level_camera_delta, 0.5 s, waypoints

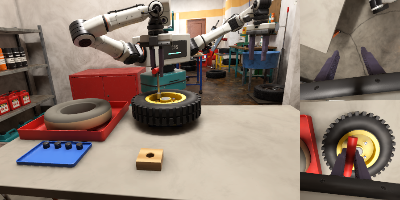R 26 142 850, 0 100 0, 94 0 -33, 21. L 553 119 1037, 0 100 0, -38 0 92, 62. Base. Camera 1197, -2 29 96, 100 6 0

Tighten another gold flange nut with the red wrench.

R507475499500378501479 L500500500500500500500 B500500500
